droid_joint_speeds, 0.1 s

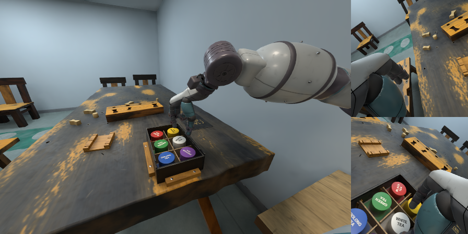R joints -2 102 61 136 86 -75 52, 556 -290 1104, 0 1 -100, 99 11 0, 34, tips 21 20 153, 21 95 155, 9 55 91. L joints 150 58 -74 111 87 -99 53, 650 250 1286, 0 0 -100, -100 0 0, 119, tips 21 14 152, 30 -130 154, 6 -130 154. Torso joints 339. Base. Head -34 24. Camera 240 -52 1323, 76 -51 -41, -56 -83 0

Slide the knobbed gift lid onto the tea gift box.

[0.13, 0.15, -0.01, 0.14, -0.10, -0.39, 0.82, 0.72, 0.000, 0.000, 0.000, 0.000, 0.000, 0.000, 0.000, 0.000, 0.000, 0.00, 0.00, 0.00, -0.01, 0.00, 0.00, -0.01, 0.00, 0.000, 0.000, 0.000, 0.000, 0.000, 0.000, 0.000, 0.000, 0.000, 0.000, 0.000, 0.000, 0.00, 0.00, 0.00]
